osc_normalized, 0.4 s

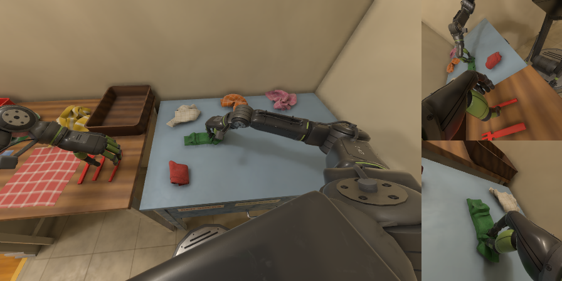R 492 -199 843, 6 3 -100, 87 48 7, 1, tips 16 36 125, 21 52 126, 9 53 127, -13 47 121, -28 49 110. L 455 212 933, -1 1 -100, 22 97 0, 44, tips 15 -17 124, 21 -76 126, 4 -76 125, -13 -77 122, -28 -79 109. Base. Head -22 52. Camera 92 -28 1375, 57 -23 -79, -37 -93 0

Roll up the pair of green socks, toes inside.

[-0.017, -0.014, 0.033, -0.028, 0.073, -0.003, 1.00, 0.000, 0.000, 0.000, 0.000, 0.000, 0.000, 0.000, 0.000, 0.000, 0.000, 0.000, 0.000, 0.000, 0.000, 0.000, 0.000, 0.000, 0.000, 0.000, 0.000, 0.000, 0.08, 0.000, 0.000, 0.000, 0.000, 0.000, 0.000, 0.000, 0.000, 0.000, 0.000, 0.000, 0.000, 0.000, 0.000, 0.000, 0.000, 0.000, 0.000, 0.000, 0.000]
